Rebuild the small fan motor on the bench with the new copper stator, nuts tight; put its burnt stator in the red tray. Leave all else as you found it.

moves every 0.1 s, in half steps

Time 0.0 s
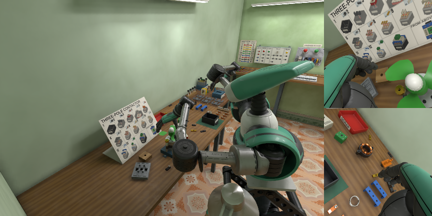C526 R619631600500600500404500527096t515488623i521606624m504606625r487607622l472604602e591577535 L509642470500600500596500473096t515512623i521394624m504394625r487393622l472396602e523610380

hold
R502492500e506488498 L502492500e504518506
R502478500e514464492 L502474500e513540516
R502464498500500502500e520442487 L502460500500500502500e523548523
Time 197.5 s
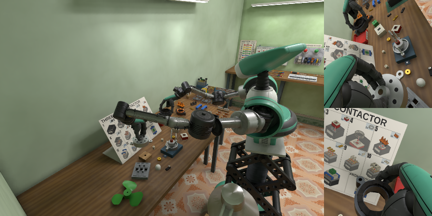C526 R507640530475592469423500563069t515508625i523593626m506591625r490543555l478542550e608634563 L474628435500600499463499407017t515470624i523438625m507437626r490458556l478458551e541591404

R480510623504544500500e509490518
R480514623502542500500e504490514
R482520621502542500500e504492512
R484534617500540502500e504498508
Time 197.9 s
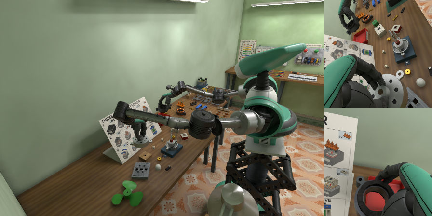C526 R503645556468592479445500584069t514508625i523593626m506591625r490543555l478542550e609632566 L474628435500600499463499407017t515470624i523438625m507437626r490458556l478458551e541591404

R484548609500538504500e506502504
R484562603498536506500e504506500
R487562590498532506500
R490552572498526504500
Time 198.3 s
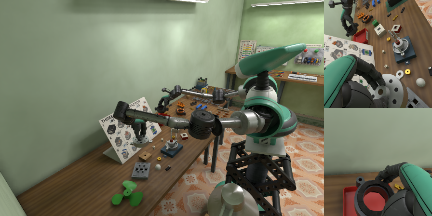C526 R499658577461591486467500595069t514508625i523593626m506591625r490543555l478542550e610633566 L474628435500600499463499407017t515470624i523438625m507437626r490458556l478458551e541591404

R494530544500516502500
R497512518t504530495i500486500
hold
hold
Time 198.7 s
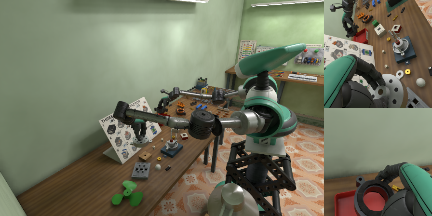C526 R498661581460591488472500596069t515508625i524593626m506591625r490543555l478542550e609633565 L474628435500600499463499407017t515470624i523438625m507437626r490458556l478458551e541591404

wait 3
R502494498
hold
R502494498
hold
hold
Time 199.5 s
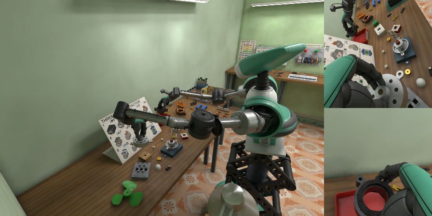C526 R498661581460591488472500596069t516508625i524593625m506591625r490543555l478542550e609633565 L474628435500600499463499407017t515470624i523438625m507437626r490458556l478458551e541591404

R500518496500502502500
R498542492
R498556492502500502500
R496550494
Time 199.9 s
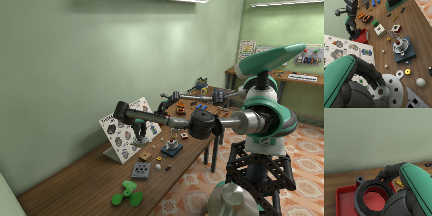C526 R497670580459591489472499596069t516508625i524593625m506591625r490543555l478542550e610636563 L474628435500600499463499407017t515470624i523438625m507437626r490458556l478458551e541591404

R500542496
R502528498
R502522500
R502520500
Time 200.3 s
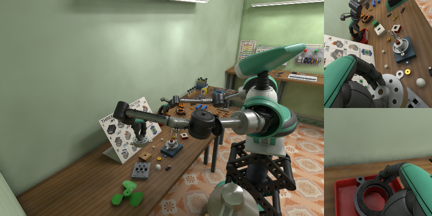C526 R497677580459590489472499596069t516508625i524593625m506591625r490543555l478542550e610638562 L474628435500600499463499407017t515470624i523438625m507437626r490458556l478458551e541591404

R502520500
R502520500
R502512498
hold
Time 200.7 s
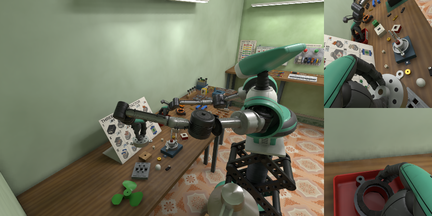C526 R497681580459590489472499596069t516508625i524593625m506591625r490543555l478542550e610639561 L474628435500600499463499407017t515470624i523438625m507437626r490458556l478458551e541591404

hold
R502498500
R502502500
R502502500
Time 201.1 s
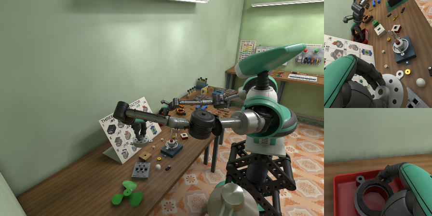C526 R497682580459590489472499596069t517508625i524593625m506591625r490543555l478542550e610639560 L474628435500600499463499407017t515470624i523438625m507437626r490458556l478458551e541591404

Rt501530496
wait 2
R500502498t500515499i500492501m500491500
Rt500500499i500501500m500499500
Rt500499500m500501500
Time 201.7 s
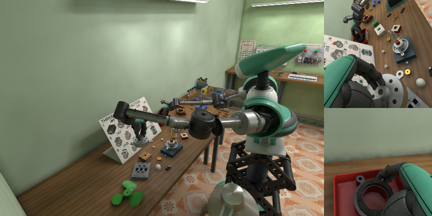C526 R497682580459590489472499596070t517508624i524594625m506592625r490543555l478542550e610639560 L474628435500600499463499407017t515470624i523438625m507437626r490458556l478458551e541591404

Rt500499500i500501500m500501500
Rt500498500i500502500m500502500
Rt500498500i500503500m500502500
Rt499489500i500507500m500508500r500498504l500498503
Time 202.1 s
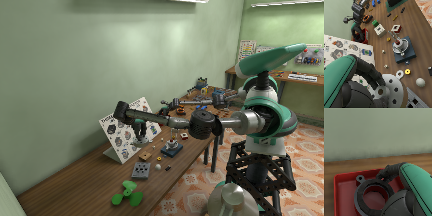C526 R497682579459590489472499596077t517504624i524598625m506595625r490543556l478542550e610639560 L474628435500600499463499407017t515470624i523438625m507437626r490458556l478458551e541591404

Rt499489500l500499503
Rt499492500m500504500r500498507l501498506
Rt499498500i499498500m500499500r500500504l501499503
Ri499496500m500498500r500500504l501498503
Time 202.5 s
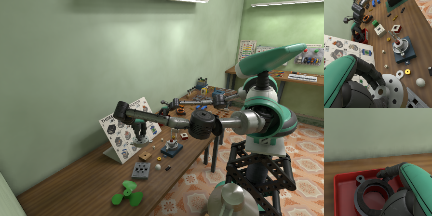C526 R497682579459590489472499596091t516494624i524601626m506600625r490541562l479540556e610639560 L474628435500600499463499407017t515470624i523438625m507437626r490458556l478458551e541591404

Ri500496500l501499503
Rr500500502
R500496500r500500502
R500478500l500500501e498490508
R500448500r500499501e499482516
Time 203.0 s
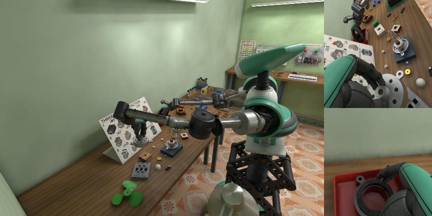C526 R497681579459590489472499596089t515495624i524598625m506599625r490541565l479539559e610639561 L474628435500600499463499407017t515470624i523438625m507437626r490458556l478458551e541591404

R514424508500504500500
R539416521500512500500
R567428538498522500500
R592450553498530500500
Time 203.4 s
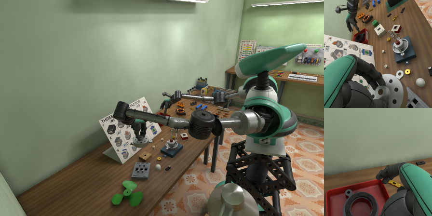C526 R504665584458590492480499598089t515495624i524598625m506599625r490540566l479538559e614637567 L474628435500600499463499407017t515470624i523438625m507437626r490458556l478458551e541591404

R606468560498536500500
R610474562500538498500e564510544
R608474562500538498500e563504542
R608474562498536500500e563502538
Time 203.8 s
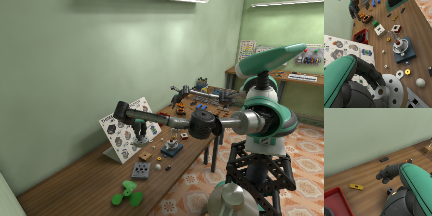C526 R526659597457590503506499600089t515495624i524598625m506599625r490540566l479538559e627640576 L474628435500600499463499407017t515470624i523438625m507437626r490458556l478458551e541591404

R598476557498532500500e555500530
R580480547500528498500
R551488530500518498500
R522496513
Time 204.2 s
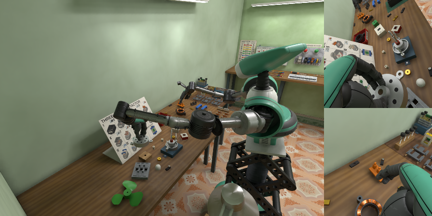C526 R541655606458590510524500597089t515495624i524598625m506599625r490540566l479538559e637640581 L474628435500600499463499407017t515470624i523438625m507437626r490458556l478458551e541591404

R506500504
R502500500500502500500
hold
hold
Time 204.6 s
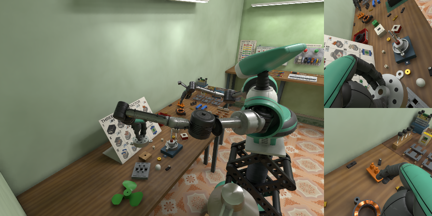C526 R543655607458590511526500597089t515495624i524598625m506599625r490540566l479538559e637640581 L474628435500600499463499407017t515470624i523438625m507437626r490458556l478458551e541591404

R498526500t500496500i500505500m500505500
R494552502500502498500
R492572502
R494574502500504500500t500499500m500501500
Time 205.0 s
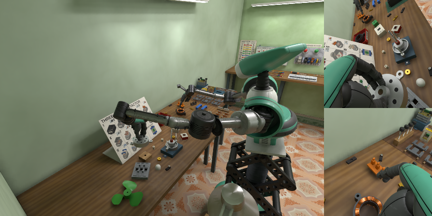C526 R542664607460591511527500596096t515491624i524603625m506603626r490540566l479538559e637642580 L474628435500600499463499407017t515470624i523438625m507437626r490458556l478458551e541591404

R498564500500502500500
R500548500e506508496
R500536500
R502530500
